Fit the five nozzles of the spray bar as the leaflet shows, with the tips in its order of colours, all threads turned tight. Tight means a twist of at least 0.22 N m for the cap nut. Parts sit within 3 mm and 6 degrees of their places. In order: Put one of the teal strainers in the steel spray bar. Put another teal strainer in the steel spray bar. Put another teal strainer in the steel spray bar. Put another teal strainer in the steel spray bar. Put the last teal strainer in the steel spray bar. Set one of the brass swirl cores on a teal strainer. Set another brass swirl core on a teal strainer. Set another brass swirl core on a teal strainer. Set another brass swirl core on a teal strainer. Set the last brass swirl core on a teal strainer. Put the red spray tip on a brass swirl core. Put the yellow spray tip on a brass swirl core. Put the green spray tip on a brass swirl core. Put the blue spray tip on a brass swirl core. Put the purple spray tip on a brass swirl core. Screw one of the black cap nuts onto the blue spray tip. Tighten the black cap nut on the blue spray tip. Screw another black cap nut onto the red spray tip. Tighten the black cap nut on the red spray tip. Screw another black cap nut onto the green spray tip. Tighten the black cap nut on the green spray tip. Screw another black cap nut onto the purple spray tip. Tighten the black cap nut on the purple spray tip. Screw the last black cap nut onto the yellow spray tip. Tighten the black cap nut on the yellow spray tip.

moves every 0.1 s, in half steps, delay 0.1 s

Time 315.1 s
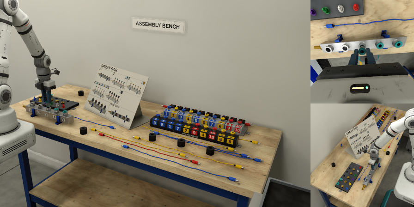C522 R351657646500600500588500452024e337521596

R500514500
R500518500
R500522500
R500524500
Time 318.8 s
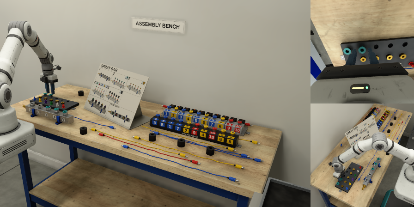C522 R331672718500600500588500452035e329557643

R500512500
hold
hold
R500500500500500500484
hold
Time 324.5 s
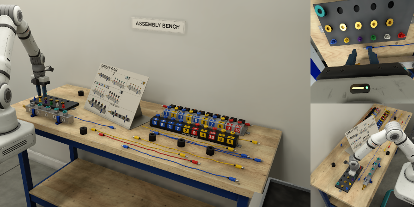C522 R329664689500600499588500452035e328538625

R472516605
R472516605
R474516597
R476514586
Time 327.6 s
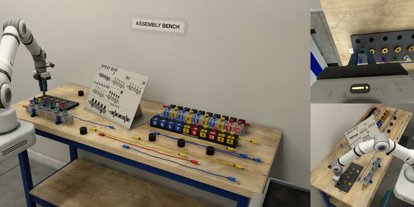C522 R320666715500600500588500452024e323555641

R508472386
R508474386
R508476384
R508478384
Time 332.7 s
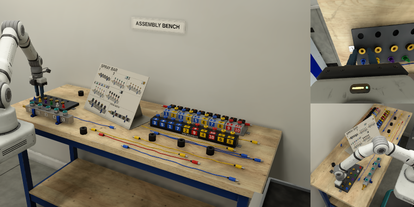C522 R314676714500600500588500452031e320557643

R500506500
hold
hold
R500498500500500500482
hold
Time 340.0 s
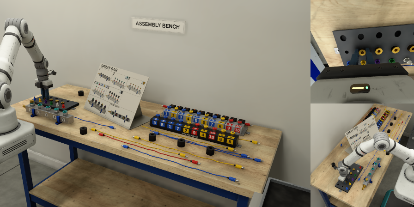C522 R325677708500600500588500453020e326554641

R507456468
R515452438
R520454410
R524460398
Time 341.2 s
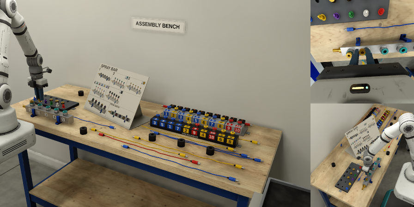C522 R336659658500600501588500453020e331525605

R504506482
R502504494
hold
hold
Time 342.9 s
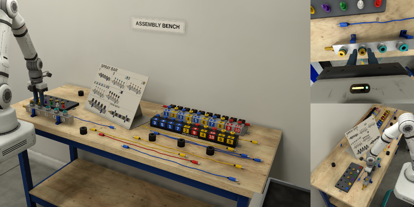C522 R337663654500600500588500453031e332525605

R500476504
R498476522
R499484548
R498502578
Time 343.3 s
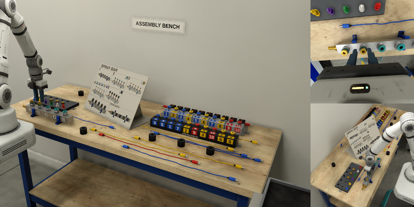C522 R337659657500600500588500453031e331524603

R498516598
R496526606
R496528606
R496532604
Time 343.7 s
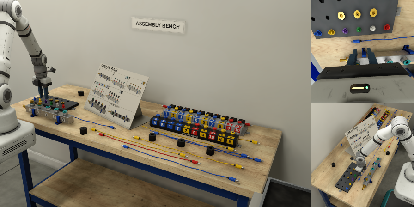C522 R337663676500600500588500453031e332530615

R496534602
R496534596
R496532584
R497526560502502500500
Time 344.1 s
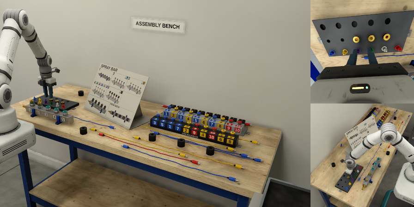C522 R336669696500600500588500453031e332542630

R499520536
R500508516
hold
hold
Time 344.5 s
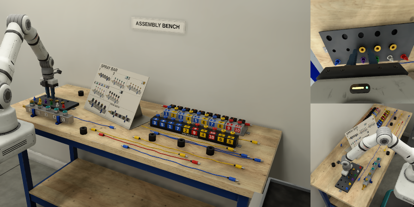C522 R336673703500600500588500452031e332549636

hold
R500500500
R500508500
R500520500
R500524500
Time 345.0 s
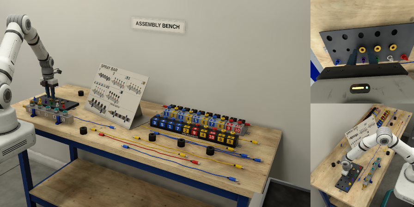C522 R336673703500600500588500452031e332549636

R500518498
R500508498
hold
hold
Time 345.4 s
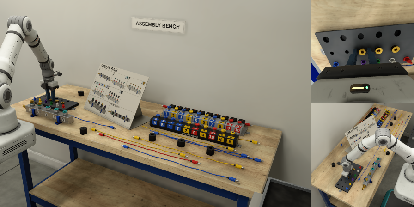C522 R336677702500600500588500452031e332551638

R500500500500500500482
hold
hold
hold
hold
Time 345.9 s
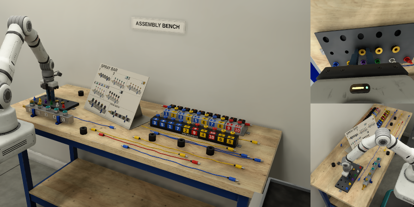C522 R336677702500600500588500452020e332551638

hold
R500498500
R500484500500500500490
R502468494
R511454466
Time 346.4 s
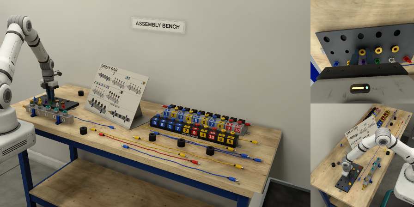C522 R336676702500600500588500452020e332550637

R521452432
R526454405
R530460393
R532468387
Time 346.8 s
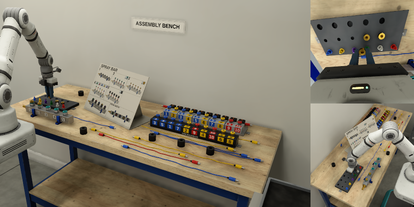C522 R340666688500600501588500452020e333540627

R532474385
R532478385498500500500
R532480387
R532484391
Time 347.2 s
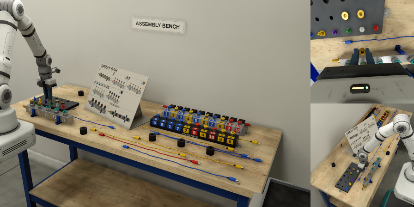C522 R346661666500600501588500452020e336529612

R528488399
R521496426
R513502454
R508504480
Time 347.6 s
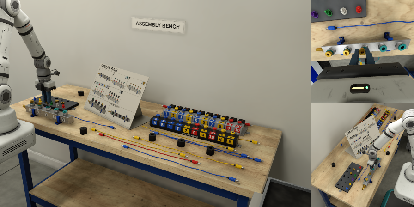C522 R351659648500600500588500452020e337523599

hold
R500500498
hold
hold
R500504500
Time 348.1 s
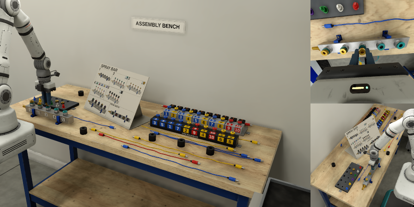C522 R351660646500600500588500452020e337522598

R500508500
R500510500
R500510500
R500512500
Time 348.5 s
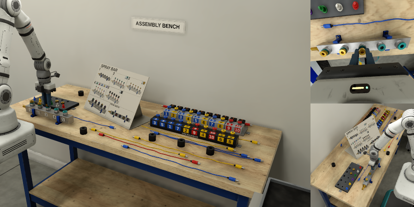C522 R351661646500600500588500452020e338523599

R500512500
R500508500
R500504500500500500511
hold
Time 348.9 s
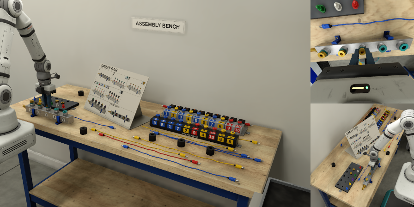C522 R351663646500600500588500452020e338524601

hold
hold
R500496500
R500486500
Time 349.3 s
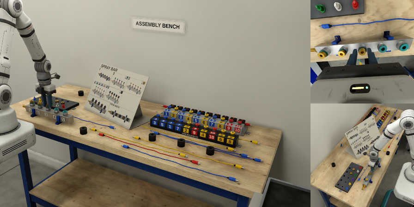C522 R351663646500600500588500452031e338524601

R500474504
R496476524
R495484552
R492502582
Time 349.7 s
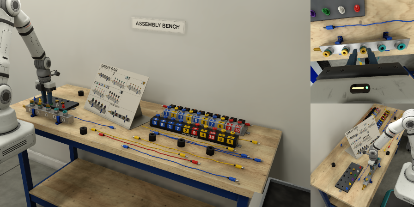C522 R351660648500600500588500452031e337523599

R490514600
R490524608
R490528608
R490532606
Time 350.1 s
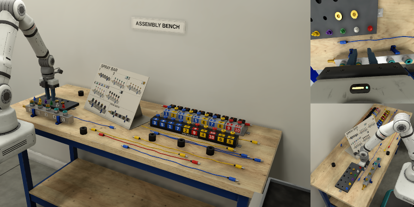C522 R349662669500600500588500452031e338529611

R488534604
R490536598
R492534588
R493526564
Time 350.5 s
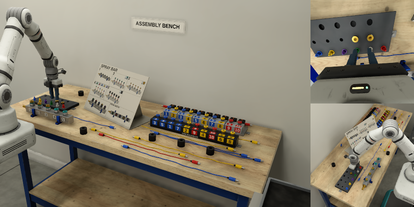C522 R348668687500600499588500452031e338540626

R495518538
R498508516
hold
hold
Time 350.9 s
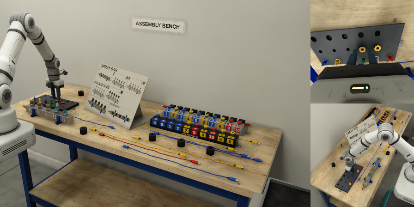C522 R347673696500600500588500452031e338546633

hold
hold
R500512500
R502524500
R502526500
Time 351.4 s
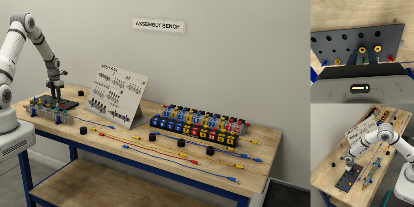C522 R347674696500600500588500452031e338546633

R500516500
hold
hold
R500500500500500500482
hold
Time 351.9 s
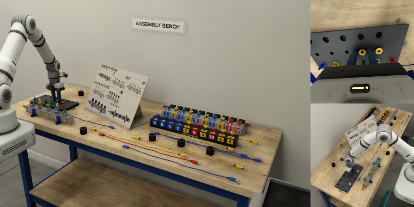C522 R347677697500600500588500452031e338548635

hold
hold
hold
hold
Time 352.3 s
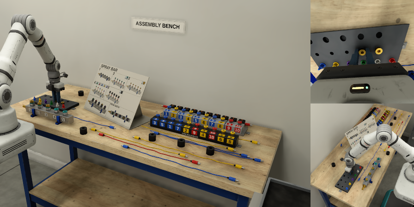C522 R347677697500600500588500452020e338549635

R500496500
R500486498
R502472494500500500490
R509460474
R517456450
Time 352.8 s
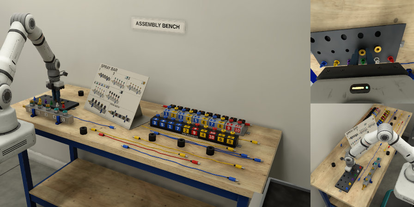C522 R348673696500600500588500452020e338547634

R527458423
R530462407
R532468401
R534474399
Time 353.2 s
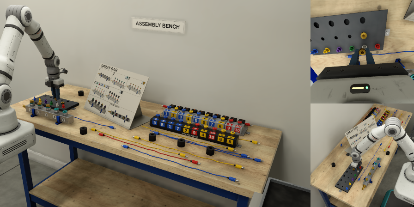C522 R352666680500600500588500452020e339537623

R534478399
R534480397
R534482397
R534484399
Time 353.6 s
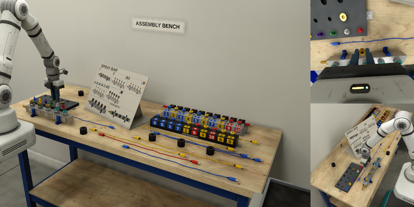C522 R359661660500600500588500452020e342528609

R532488405
R528492415
R519498438
R511502462
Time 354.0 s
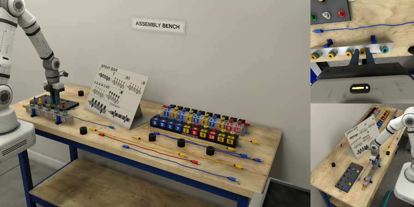C522 R365659642500600500588500452020e343522597

R506504484
hold
hold
hold
R500504500
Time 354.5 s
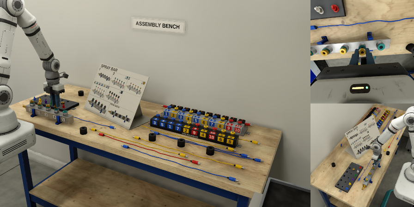C522 R366660638500600500588500452020e344522594

R500508500
R500510500
R500512500
R500512500
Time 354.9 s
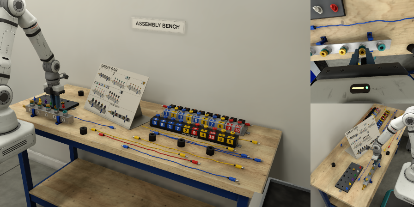C522 R366661638500600500588500452020e344522595

R500510500
R500506500
R500504500500500500511
hold
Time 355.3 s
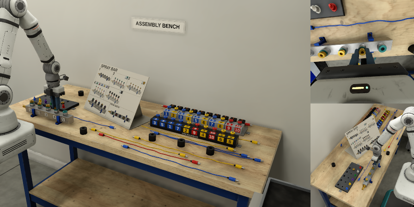C522 R366663638500600500588500452020e345523597

hold
hold
R500498500
R500486500
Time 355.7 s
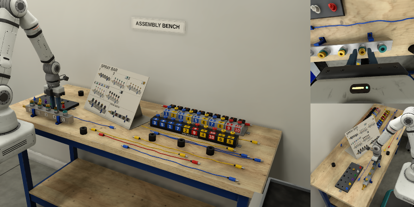C522 R366663638500600500588500452031e345523598

R498474504
R495474528
R491486556
R488504586
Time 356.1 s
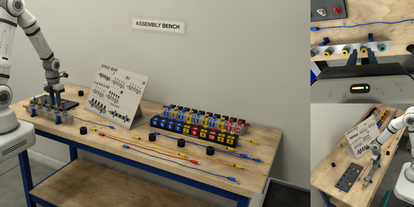C522 R365659642500600500588500452031e343522595

R484514602
R482524610
R482528610
R482532610
